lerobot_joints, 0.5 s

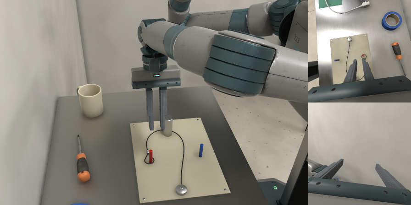R joints 64 38 -8 135 -124 86 39, 605 -218 460, 88 48 -7, 46 -87 -14, 128. L joints 113 13 -109 98 -73 90 168, 569 64 128, 0 28 -96, 100 0 0, 20. Torso joints 640. Camera 679 759 727, -12 -80 -59, -99 14 1
{"right_j1.pos": 63.8, "right_j2.pos": 38.4, "right_j3.pos": -8.4, "right_j4.pos": 134.7, "right_j5.pos": -124.3, "right_j6.pos": 85.5, "right_j7.pos": 39.1, "right_grip.pos": 100, "left_j1.pos": 112.5, "left_j2.pos": 13.0, "left_j3.pos": -109.2, "left_j4.pos": 97.6, "left_j5.pos": -73.0, "left_j6.pos": 90.4, "left_j7.pos": 168.4, "left_grip.pos": 16, "t1.pos": 639.7}

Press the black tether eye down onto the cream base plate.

{"right_j1.pos": 63.8, "right_j2.pos": 38.4, "right_j3.pos": -8.4, "right_j4.pos": 134.7, "right_j5.pos": -124.4, "right_j6.pos": 85.5, "right_j7.pos": 39.1, "right_grip.pos": 100, "left_j1.pos": 113.9, "left_j2.pos": 13.7, "left_j3.pos": -108.4, "left_j4.pos": 99.0, "left_j5.pos": -71.5, "left_j6.pos": 91.4, "left_j7.pos": 169.0, "left_grip.pos": 16, "t1.pos": 639.7}
